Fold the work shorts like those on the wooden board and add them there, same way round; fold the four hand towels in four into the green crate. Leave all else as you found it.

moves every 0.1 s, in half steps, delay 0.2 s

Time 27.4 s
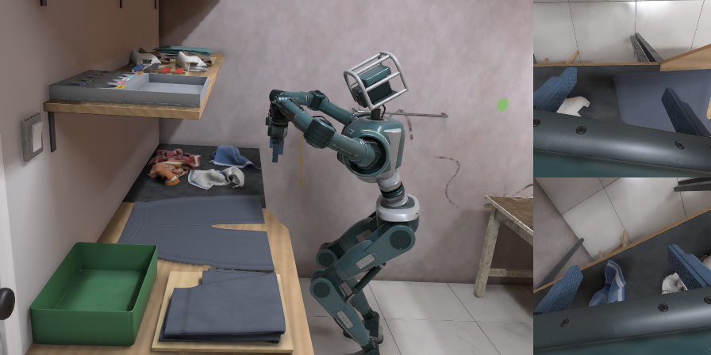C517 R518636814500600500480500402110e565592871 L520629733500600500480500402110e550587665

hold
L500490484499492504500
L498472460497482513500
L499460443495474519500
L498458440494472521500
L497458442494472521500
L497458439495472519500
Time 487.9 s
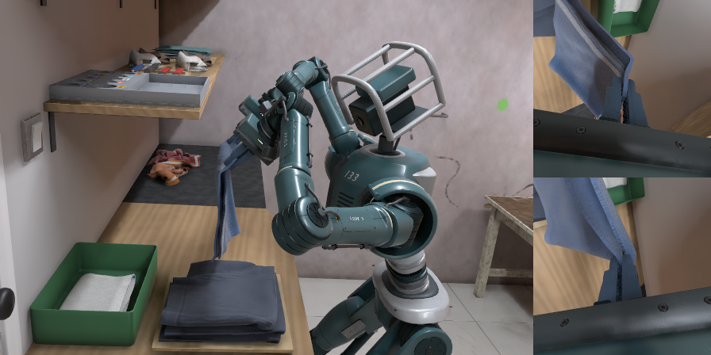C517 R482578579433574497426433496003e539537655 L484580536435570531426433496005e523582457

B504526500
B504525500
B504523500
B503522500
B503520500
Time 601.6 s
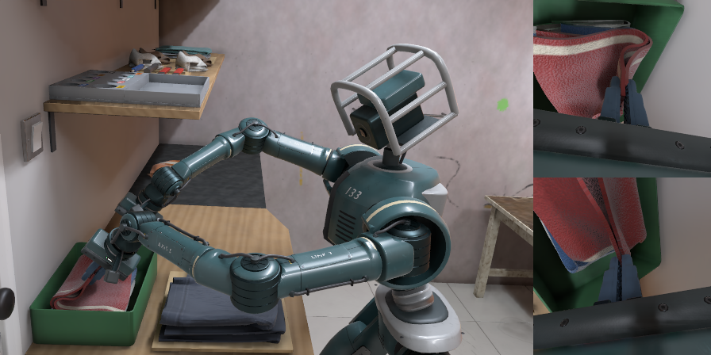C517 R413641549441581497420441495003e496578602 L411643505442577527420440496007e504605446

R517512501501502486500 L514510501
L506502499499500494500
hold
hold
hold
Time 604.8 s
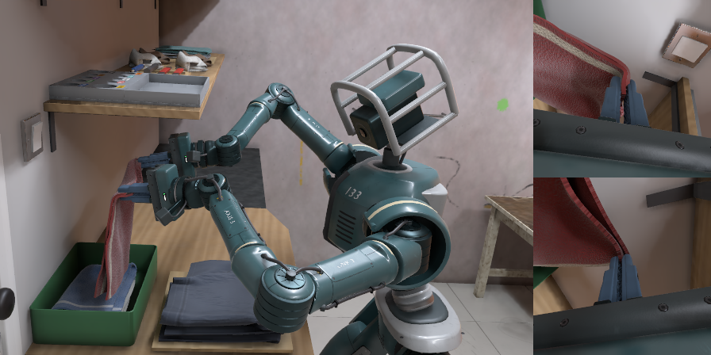C517 R430584550402517495483401500003e512554618 L431588506406515529484401499007e515600426

R510528500501500496500 L507528501502500494500
R510526500499500494500 L507528501499500494500
R513526503501500493500 L510526500499500494500
R510524500501500493500 L507526501501500493500
R490524497501500493500 L490524500501500493500
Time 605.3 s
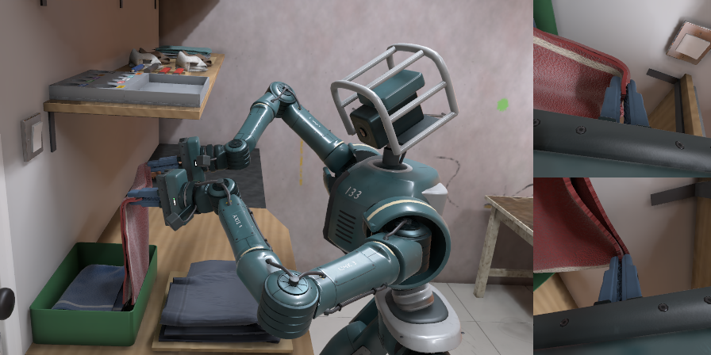C517 R434588550402519494481402499003e513553619 L435592507406517529482402499007e517601424

R470520497501500493500 L470518499501500493500
R458518498502500491500 L461518498500500490500
R458516498502500491500 L461516498500500490500
R461516498500500490500e490506484 L464516497501500493500
R458518498499500492500e489506481 L463518499501502493500
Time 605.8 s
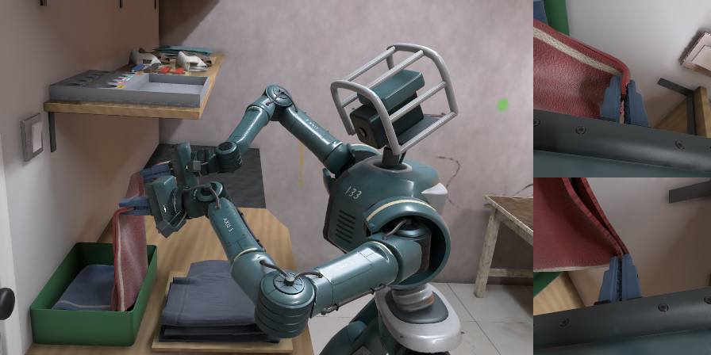C517 R428594550404526495474404498003e511556618 L429598506408525529474404499007e516602425

R456522498499500492500 L460522496500500490500
R454528497502500491500 L457526497500500490500e486492517
R451530497502500491500 L457530497500500490500
R451532497500500490500 L457530497502500491500
R451530497500500490500 L457530497502500491500
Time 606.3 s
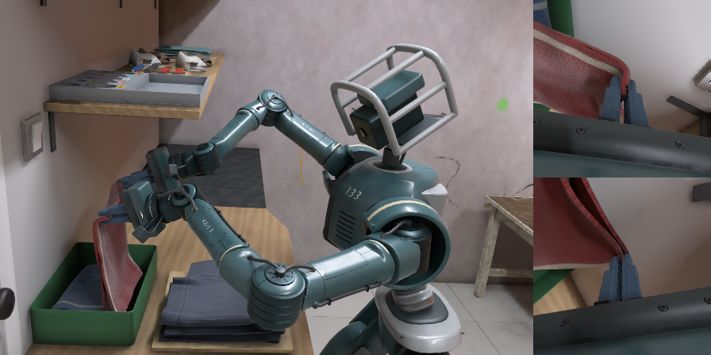C517 R416600549406534495466406498003e507559613 L418604506410532530466406499007e512601430

R452530496500500490500 L456532498500500490500
R450534496500500490500 L452534496500500490500
R448540498502500491500 L450538496500500490500
R447542496501500493500 L450542496500500490500
R451542497499500492500 L454544497500500490500
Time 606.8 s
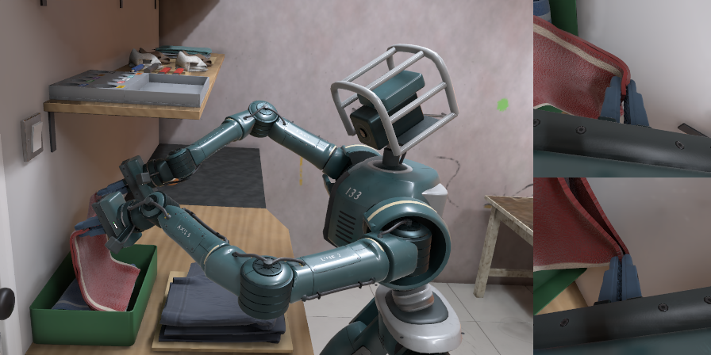C517 R402609548410543496457410498003e501566605 L405613505413540530458409498007e508602436

R480552500500500487500e487524477 L477552497500498487500
R514564501502498481500 L506564499501498483500
R546572503503500474500 L533568500503500474500
R565572505502500468500 L546564503503500467500
R560558504503500467500 L546548503500498467500
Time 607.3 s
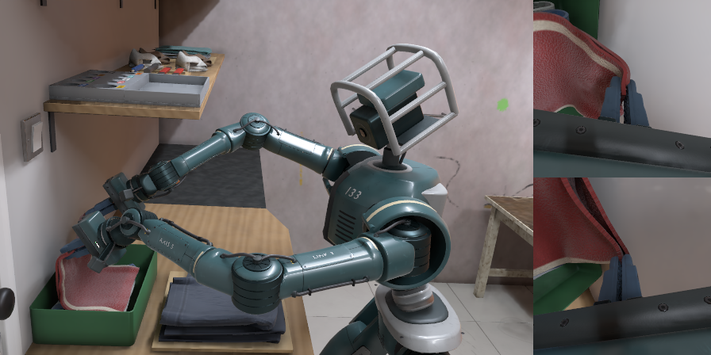C517 R398624548416554495446416497003e497573599 L400628505419551530446416497007e505604444

R548542504502500468500 L540536504498498470500
R540536504501500470500 L534528502498498470500
R539534502502500471500 L533528503498496470500
R534530502504500472500 L532524502498496473500e495490509
R530526501503500474500 L527522501498498473500e492486514
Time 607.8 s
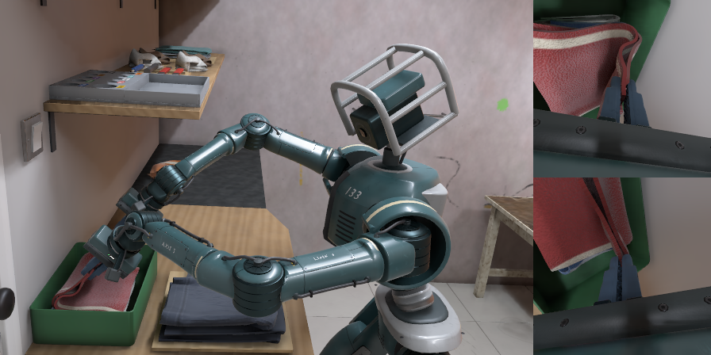C517 R412637549435576496424435496003e497574603 L411640505437572529424435496007e505605443

R527524501501500476500 L526520500498498473500
R524524501501500476500 L524520501497498475500
R514514501500500484500 L514510501497498485500
hold
L500500500501500498500
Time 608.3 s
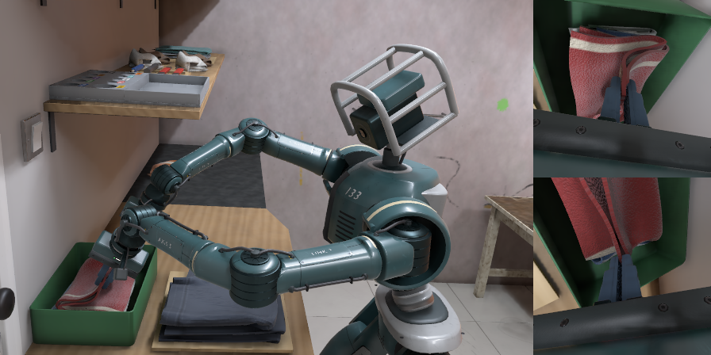C517 R419644549454589497411454495003e496578602 L418645506454585525411454496007e503603446

hold
hold
hold
R509510502501500488500 L504510501496498489500
R517522501502500478500 L510520500493496477500
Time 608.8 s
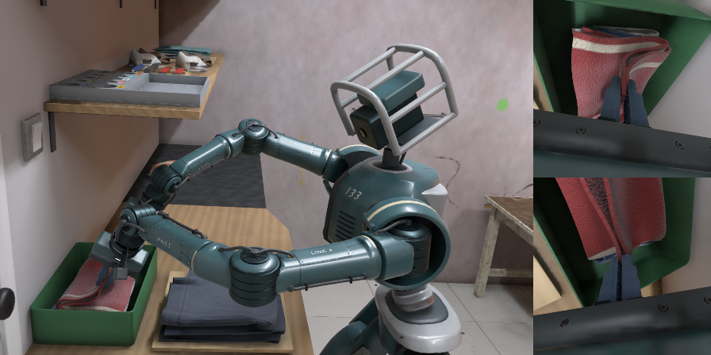C517 R419645549455589497411454495003e496578602 L418645506455586525411455495007e503603447

R520526500503500474500 L512522501493496474500
R519522502503500477510 L510518500493498477503
R513514500501500486507 L508510499497498485500
hold
hold
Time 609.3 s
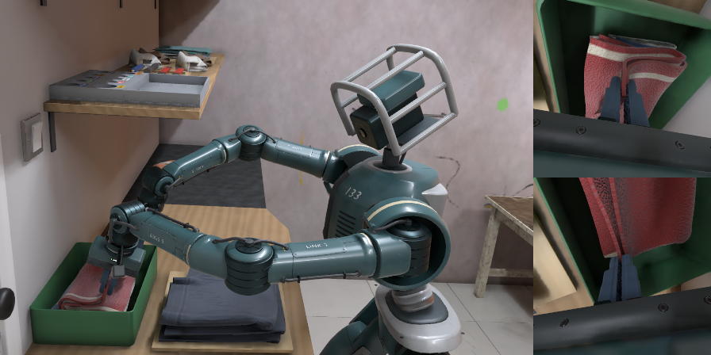C517 R424650549471596498404471494003e494582599 L420650506471594520404471495010e500602455

R502500501501500498500
hold
R500500500500500500509 L500500500500502500509
hold
hold
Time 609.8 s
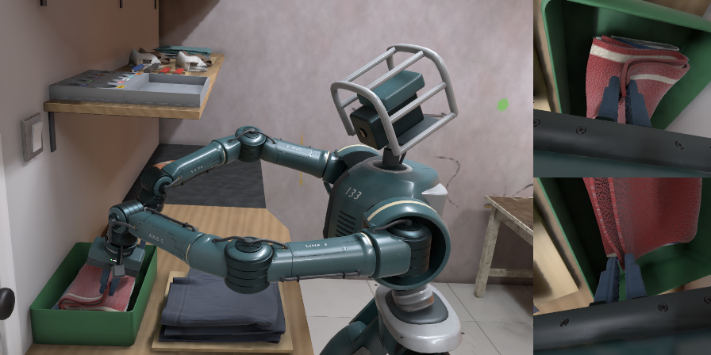C517 R424650549473596499404473495010e494583599 L421650506472594520404472495014e500602456

hold
R500498500 L502498501
R506492502500500497500 L509492502498498496500
R512484501501500493500 L516484500497498495500
R514478501501500493500 L520480500498500493500
R516476500501500493503 L520478500498500493500
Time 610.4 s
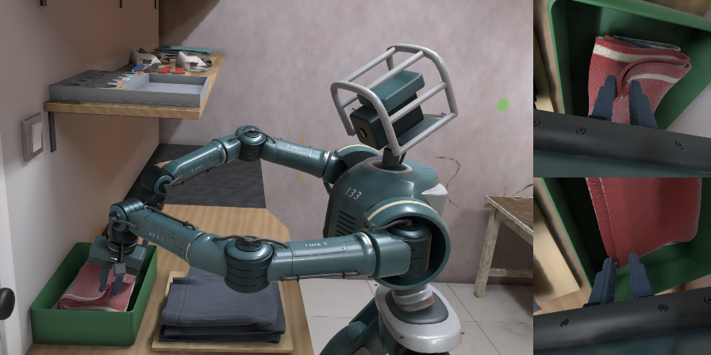C517 R425649549474597498404474495019e494582599 L422649506474595519404474495019e500602456

R512470501 L517470501
R504464501 L514460501501500498503
R504458501 L514458501
R503456500500500500512 L514456501502500501511
R500450500500500503500e508468496 L514448501506502502500
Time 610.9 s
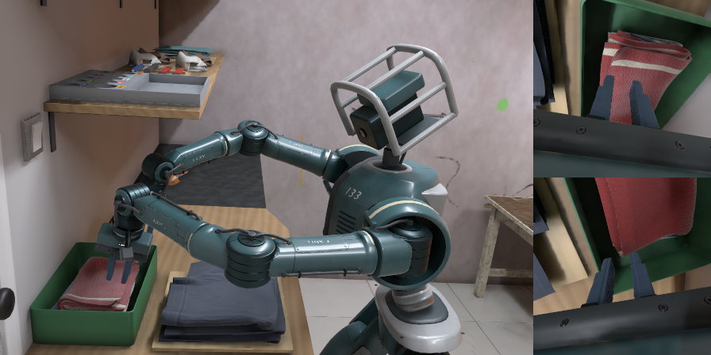C517 R428641550478597499403478495022e495579600 L427640506477596518403477495022e501598454

R496444499e509468495 L513446500510502503500
R498464499500500503500 L509464502
hold
R499500502 L499500502
hold
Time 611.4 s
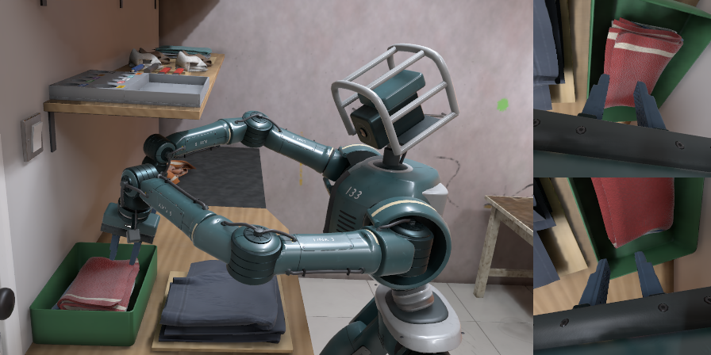C517 R428629549476597499403476495034e497572600 L430629506475594523403476495033e502593449

hold
hold
hold
B500498500
B499496500
B499493500
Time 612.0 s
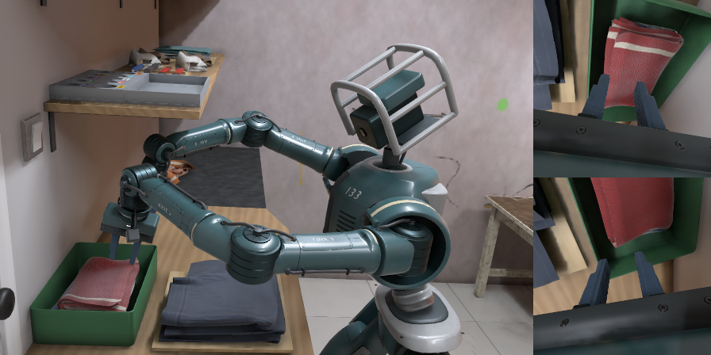C517 R428629550476597499403476495034e497572600 L430629506475594523403476495033e502593450

B499491500
B499489500
B498487500
R500500500 B498485500
B497483500
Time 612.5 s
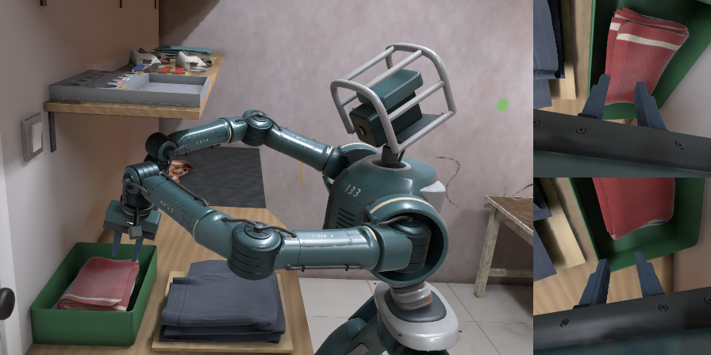C517 R428629554476597499403476495034e497572604 L430629511476594523403476495033e502593454

B497481500
B497479500
B497478500
B497476500
B497474501
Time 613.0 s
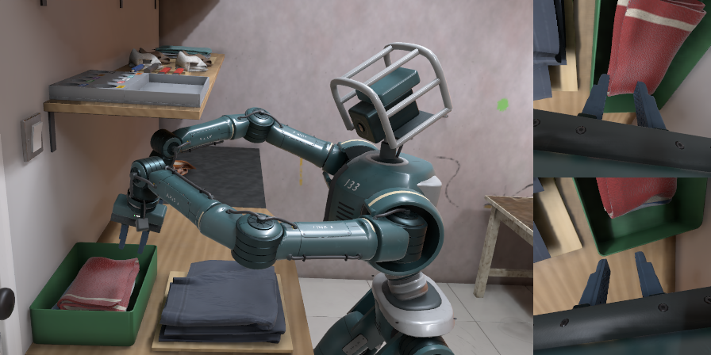C517 R429629564476597499403476495034e498572613 L431629521475594523403476495033e503593463

B496472501
B496471500
B496469500
B495468500
B495466500
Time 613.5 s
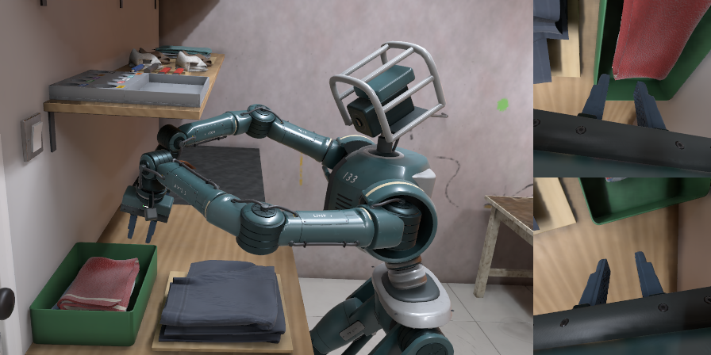C517 R430629579476597499403476495034e500572628 L432629536475594523403476495033e505593478

B495465500
B495464500
B495464500
R500500500 B495463500
B495462501
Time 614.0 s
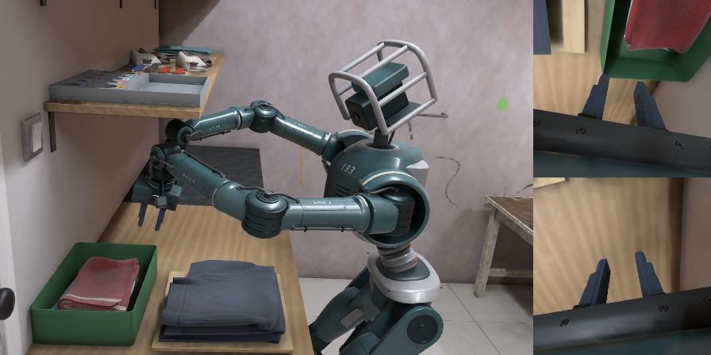C517 R432629598476597499403476495034e501572647 L434629555475594523403476495033e506593497

B495461501
B495460500
B494460500
B494460500
B494460500
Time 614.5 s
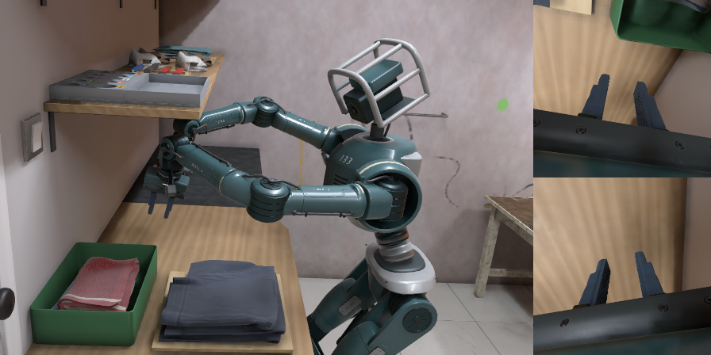C517 R433629620476597499403476494034e503572668 L436629576475594523403476495033e508593518

B495460500
B495460500
B495460500
B494460501
B494461501
